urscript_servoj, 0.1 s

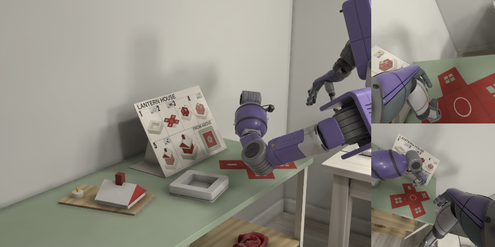R joints 155 28 -78 135 -86 100 -74, 355 -20 273, 0 0 -100, 100 0 0, 96, tips 15 -12 123, 21 106 124, 4 106 125, -13 107 122. L joints 88 27 -39 92 48 -84 11, 621 97 90, 0 0 -100, -87 49 0, 19, tips 16 -23 106, 17 -71 108, 6 -44 75, -10 -41 66. Torso joints 335. Base. Camera -776 1447 725, 77 -58 -28, -60 -80 -1
servoj([2.6974, 0.4906, -1.3543, 2.3501, -1.5040, 1.7510, -1.2844]) # right
rq_move(0) # right
set_thumb([0.015, -0.012, 0.123]) # right
set_index([0.021, 0.106, 0.124]) # right
set_middle([0.004, 0.106, 0.125]) # right
set_ring([-0.013, 0.107, 0.122]) # right
servoj([1.5374, 0.4627, -0.6771, 1.6131, 0.8407, -1.4683, 0.1932]) # left
rq_move(204) # left
set_thumb([0.016, -0.023, 0.106]) # left
set_index([0.017, -0.071, 0.108]) # left
set_middle([0.006, -0.044, 0.075]) # left
set_ring([-0.010, -0.041, 0.066]) # left
set_torso([0.335])
set_base([0.000, 0.000, 0.0000])

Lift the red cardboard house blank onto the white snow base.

servoj([2.6969, 0.4916, -1.3538, 2.3506, -1.5041, 1.7503, -1.2845]) # right
servoj([1.6100, 0.3193, -0.7287, 1.4256, 0.8128, -1.4047, 0.1256]) # left
rq_move(202) # left
set_index([0.016, -0.071, 0.108]) # left
